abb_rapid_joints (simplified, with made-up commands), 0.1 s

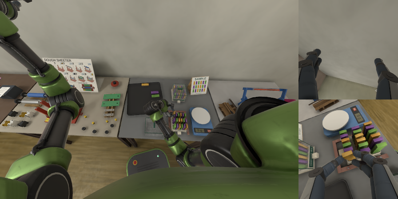R joints -23 -8 120 -61 -100 -161, 378 -268 92, -26 -62 -74, -87 48 -10, 20, tips 0 -20 146, 12 20 147, -12 15 146. L joints 11 63 114 -4 -110 -7, 714 346 728, 94 17 28, 26 16 -95, 126, tips 0 75 145, 12 -74 147, -12 -74 147. Torso joints 589. Base. Head -14 57. Camera 102 -16 781, 53 -13 -84, -24 -97 0
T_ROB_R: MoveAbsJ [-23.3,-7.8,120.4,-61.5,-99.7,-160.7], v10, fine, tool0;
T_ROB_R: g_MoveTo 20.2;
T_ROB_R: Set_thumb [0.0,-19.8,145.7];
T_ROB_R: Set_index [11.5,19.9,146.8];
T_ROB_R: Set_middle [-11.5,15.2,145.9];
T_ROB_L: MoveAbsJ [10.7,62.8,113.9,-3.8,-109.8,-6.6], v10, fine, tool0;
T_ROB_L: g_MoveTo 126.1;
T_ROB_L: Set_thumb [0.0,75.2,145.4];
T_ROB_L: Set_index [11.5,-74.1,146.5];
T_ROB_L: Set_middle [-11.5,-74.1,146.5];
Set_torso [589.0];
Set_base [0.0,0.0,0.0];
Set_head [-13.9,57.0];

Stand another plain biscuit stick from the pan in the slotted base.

T_ROB_R: MoveAbsJ [-23.9,-8.9,120.1,-62.2,-98.7,-158.4], v50, fine, tool0;
T_ROB_R: g_MoveTo 4.8;
T_ROB_R: Set_thumb [0.0,-16.7,144.9];
T_ROB_R: Set_index [11.5,14.2,145.8];
T_ROB_R: Set_middle [-11.5,14.8,146.0];
Set_base [-0.3,-0.1,0.0];
Set_head [-13.7,56.9];
